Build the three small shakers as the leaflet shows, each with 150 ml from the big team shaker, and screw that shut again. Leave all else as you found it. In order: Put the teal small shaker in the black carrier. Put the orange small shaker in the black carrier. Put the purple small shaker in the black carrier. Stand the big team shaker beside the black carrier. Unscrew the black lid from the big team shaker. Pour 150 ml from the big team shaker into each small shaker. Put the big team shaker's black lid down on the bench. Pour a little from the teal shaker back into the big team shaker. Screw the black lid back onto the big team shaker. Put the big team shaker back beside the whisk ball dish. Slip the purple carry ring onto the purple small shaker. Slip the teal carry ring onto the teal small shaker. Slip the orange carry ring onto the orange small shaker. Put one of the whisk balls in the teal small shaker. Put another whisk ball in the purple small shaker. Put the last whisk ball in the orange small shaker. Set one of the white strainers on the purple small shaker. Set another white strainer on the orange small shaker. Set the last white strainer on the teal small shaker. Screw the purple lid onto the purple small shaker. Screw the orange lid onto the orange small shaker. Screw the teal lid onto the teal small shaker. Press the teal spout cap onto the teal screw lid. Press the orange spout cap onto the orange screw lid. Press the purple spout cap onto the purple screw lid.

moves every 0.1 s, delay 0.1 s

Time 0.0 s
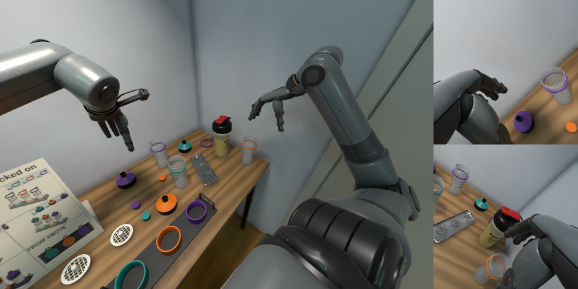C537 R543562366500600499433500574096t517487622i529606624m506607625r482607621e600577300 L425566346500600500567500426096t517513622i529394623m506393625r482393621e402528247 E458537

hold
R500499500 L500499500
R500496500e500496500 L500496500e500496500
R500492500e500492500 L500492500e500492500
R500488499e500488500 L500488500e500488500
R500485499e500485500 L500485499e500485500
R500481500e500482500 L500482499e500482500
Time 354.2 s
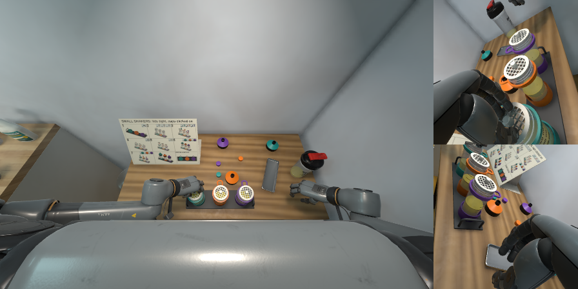C558 R590666286500600500424500565025t517526623i525568625m506567624r487540566e627546225 L474667292501600503413502451025t516474623i525432625m506432625r487460565e378577254 E500558

L500492500
L500489500
L500488500
L500493500
hold
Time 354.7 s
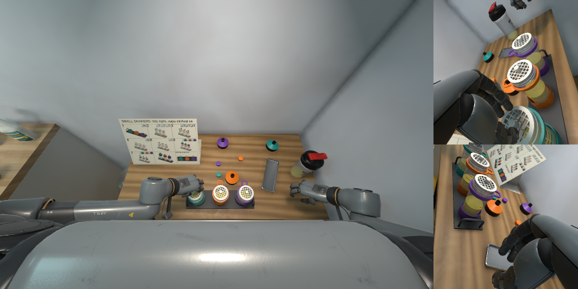C558 R590666286500600500424500565025t517526623i525568625m506567624r487540566e627546225 L474663292501600503413502451025t516474623i525432625m506432625r487460566e377574255 E500558

hold
L505498513500498500500t500505500i500496500m500495500
L510495526500495500500t500510500i501490500m500490500
L515494537499494500500t500515500i501486500m500485500
L517495544499493500500t500517500i502483500m500483500
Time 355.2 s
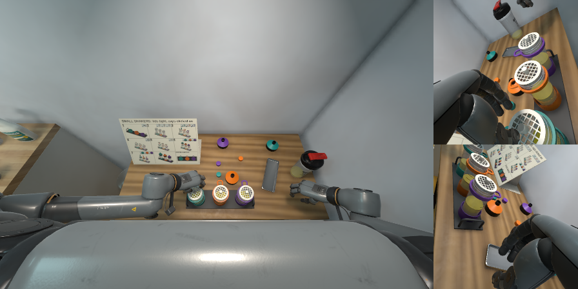C558 R590666286500600500424500565025t517526623i525568625m506567624r487540566e627546226 L477661298501600503415502448034t516478623i526428625m506428625r487460566e379575259 E500558

L518495547500492500500t500518500i502483500m500483500
L518496546500492500500t500518500i502483500m500483500e519510530
L518497546500493500500t500518499i501487500m500483500e521508531
L518498546501493500500i501492500e523509528
L518500546501492500500i501494499
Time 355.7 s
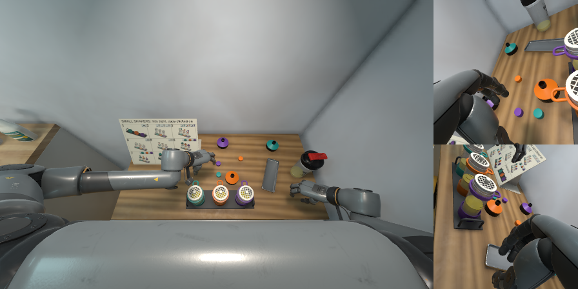C558 R590666286500600500424500565025t517526623i525568625m506567624r487540566e627546225 L486659322501600501423501437089t516506623i528401625m506400625r487460566e388581275 E500558

L518502546500492500500
L517503546500492500500m500499500
L517504546500493500500
L517506545500493500500
L518507545501492500500e534506521
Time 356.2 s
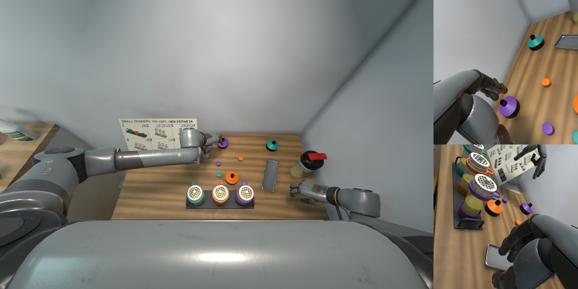C558 R590666286500600500424500565025t517526623i525568625m506567624r487540566e627546225 L496661347501600500432501426096t516512622i529395624m506394625r487460566e403586288 E500558

L518508545501492501500
L517509545501493500500
L517511545501493500500
L516512543500493500500
L513510535501494500500
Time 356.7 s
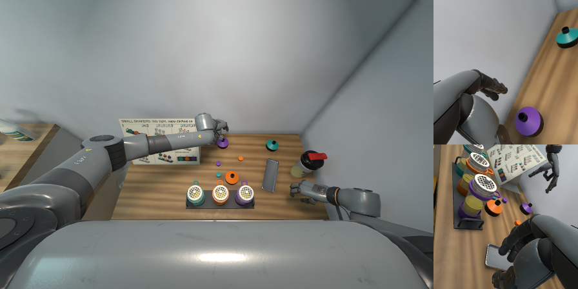C558 R590666286500600500424500565025t517526623i525568625m506567624r487540566e627546225 L506665372500600500444500417096t516512622i529395624m506394625r487460566e425588299 E500558

L509507525501496500500
L504504513501498500500
hold
hold
hold
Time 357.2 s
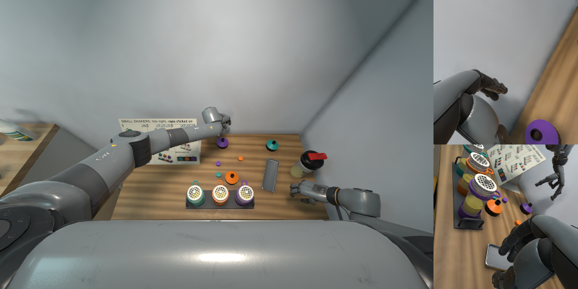C558 R590666286500600500424500565025t517526623i525568625m506567624r487540566e626546225 L511669384500600500449500414096t516512622i529395624m506394625r487460566e439588302 E500558

hold
hold
R500502500 L501502500
R500508500e500508500 L500508500e500506501
R500516500e500516500 L500516499e499515501
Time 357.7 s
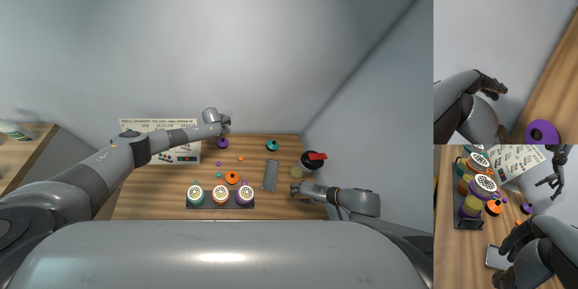C558 R590666286500600500424500565025t517526623i525568625m506567624r487540566e627546225 L511669384500600500449500414096t516512622i529395624m506394625r487460566e440588302 E500558

R500522500e500522500 L499523500e500521500
R500526501e500526500 L500527501e504523499
R500525501e500525500 L500525500e503523499
R500521500e500521500 L501521499e500521499
R500518499e500518500 L500518500e499519500
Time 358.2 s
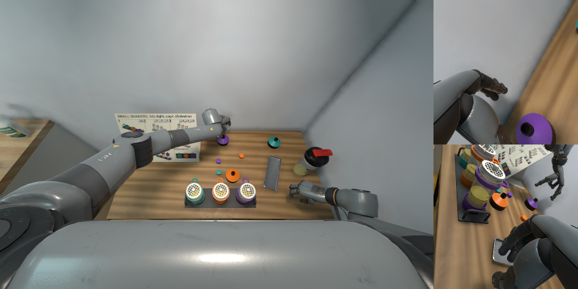C558 R590668286500600500424500565025t517526623i525568625m506567624r487540566e627548225 L511671384500600500449500414096t516512622i529395624m506394625r487460566e441589302 E500558

R499519499e500519500 L499518500e499520500
R499517500e500517500 L499516500e497519501
R500510501e500510500 L500511500e496514502
R500503500
hold
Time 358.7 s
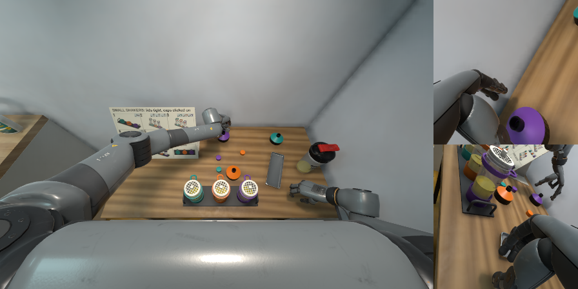C558 R590666286500600500424500565025t517526623i525568625m506567624r487540566e627546225 L511669384500600500449500414096t516512622i529395624m506394625r487460566e440588302 E500558

hold
hold
hold
L501511499
L502522498
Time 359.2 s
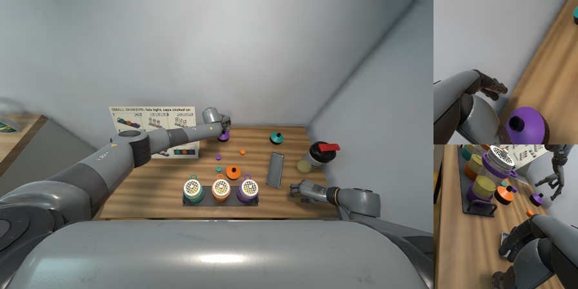C558 R590666286500600500424500565025t517526623i525568625m506567624r487540566e627546225 L511669384500600500449500414096t516512622i529395624m506394625r487460566e440588302 E500558

L502527498
L501526500
L501521500
L500515500
L499508500
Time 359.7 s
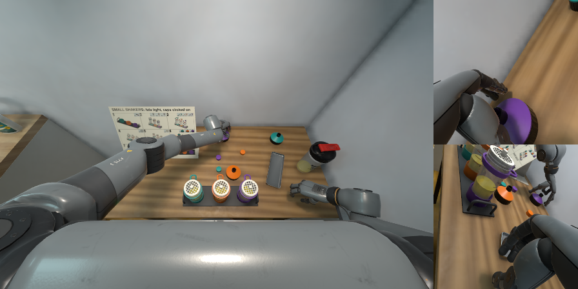C558 R590666286500600500424500565025t517526623i525568625m506567624r487540566e627546225 L511681383500600500449500414096t516512622i529395624m506394625r487460566e450592299 E500558

hold
hold
hold
Lt500490502i499505501m500505500
Lt500484502i499511501m500510500
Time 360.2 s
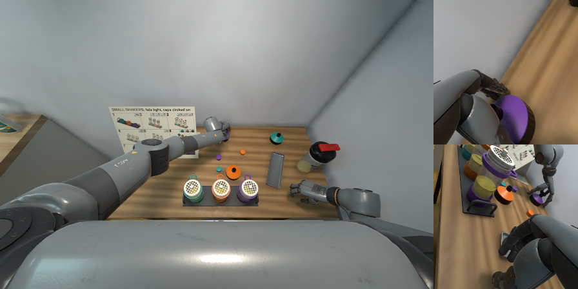C558 R590666286500600500424500565025t517526623i525568625m506567624r487540566e627546225 L511683383500600500449500414096t516512622i529395624m506394625r487460566e453593298 E500558

Lt500485501i499512501m500511500
Lt500490500i499511500m500511500
Lt500492500i499510500m500511500
Lt500499500i500499500m500499500
Lt501485500i500502501m500503500r500500499
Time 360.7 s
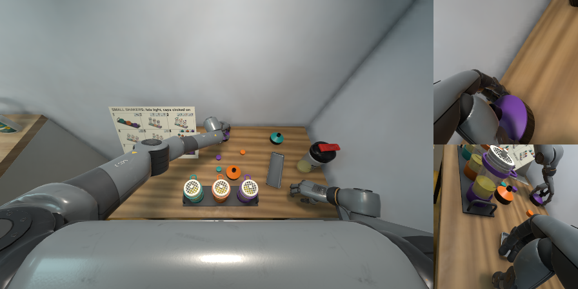C558 R590666286500600500424500565025t517526623i525568625m506567624r487540566e627546225 L511683383500600500449500414072t516497624i528409625m506408625r487460566e453593298 E500558

Lt502472498i500508501m500508499r500500497
Lt502466495i499516500m500516498
Lt502469496i499517500m500517498r500500497
Lt502469496i499518500m500518498r500500497
hold
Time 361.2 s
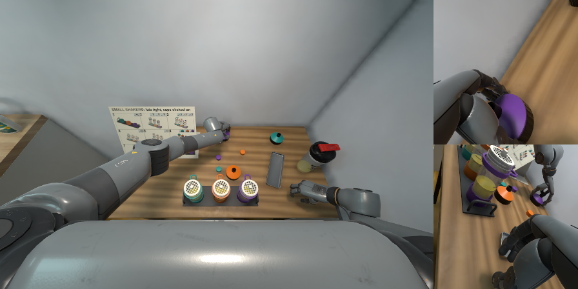C558 R590666286500600500424500565025t517526623i525568625m506567624r487540566e627546225 L511683383500600500449500414070t516493624i528408625m506406625r487460563e453593298 E500558

Lt503468495i499517500r500500497
hold
Lr500499497
R500497500 L500498500
R500492500e500492500 L500492500e501491500
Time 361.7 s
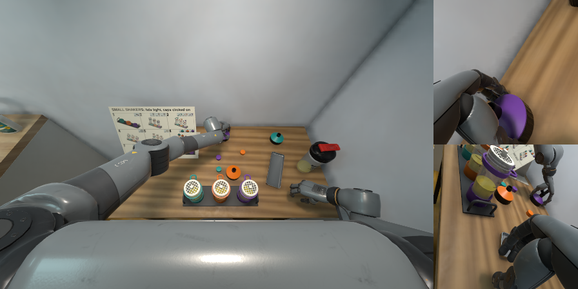C558 R590666286500600500424500565025t517526623i525568625m506567624r487540566e627546225 L511683383500600500449500414069t516493624i528408625m506406625r487459559e453593298 E500558

R500484500e500485500 L500484500r500499499e502482500
R500477500e500478500 L500477499e498478501
R500474499e500473500 L500473499e492478502
R499475499e500475500 L499475500e494479501
R499479499e500479500 L499479500e499480500
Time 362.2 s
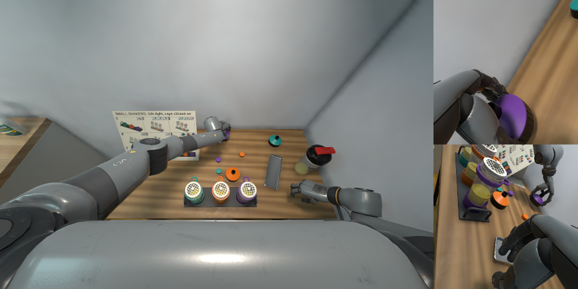C558 R590665286500600500424500565025t517526623i525568625m506567624r487540566e627544225 L512682383500600500449500414069t516493624i528408625m506406625r487458557e451592299 E500558

R500480501e500481500 L500481500e501480500
R501481500e500481500 L500481500e501480500
R500484500e500484500 L500483500e505481499
R499490500e500490500 L500490499e509485498
hold
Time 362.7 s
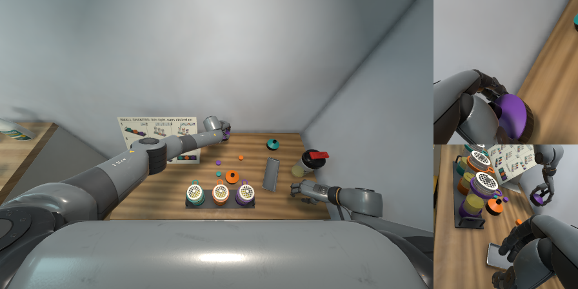C558 R590665286500600500424500565025t517526623i525568625m506567624r487540566e627545225 L511682383500600500449500414069t516493624i528408625m506406625r487458557e451592299 E500558

hold
hold
hold
hold
L500499500 B496500500
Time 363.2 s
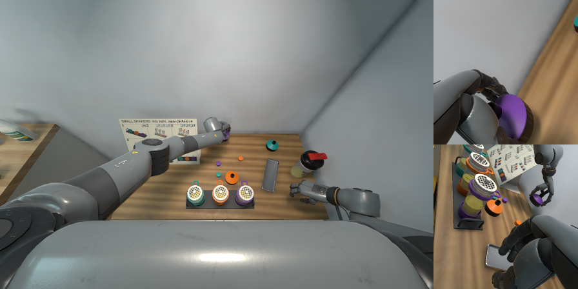C558 R590666286500600500424500565025t517526623i525568625m506567624r487540566e627546225 L511684383500600500449500414069t516493624i528408625m506406625r487458557e453593298 E500558

B483500500
B468500500
B458500500
B455500500
R500498495 B461500500
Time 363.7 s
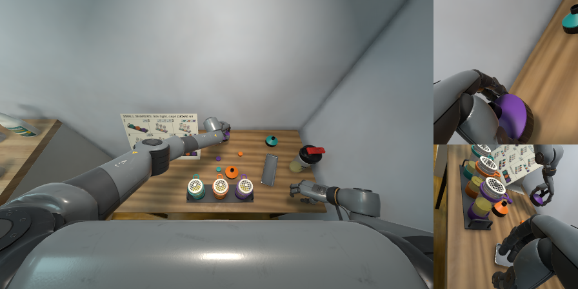C558 R590666285500600499424500565025t517526623i525568625m506567624r487540566e627546223 L511684382500600499449500414069t516493624i528408625m506406625r487458557e453592296 E500558

R500500501 B475500500
hold
hold
hold
hold
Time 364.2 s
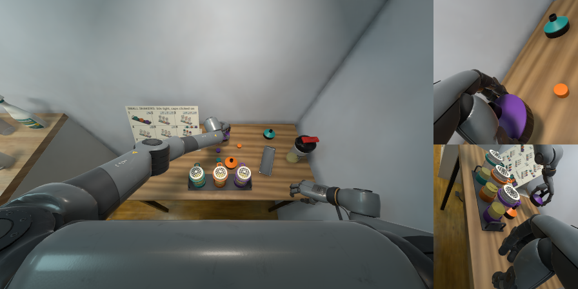C558 R590666285500600500424500565025t517526623i525568625m506567624r487540566e627546224 L511684383500600500449500414069t516493624i528408625m506406625r487458557e453592297 E500558

hold
hold
hold
hold
hold
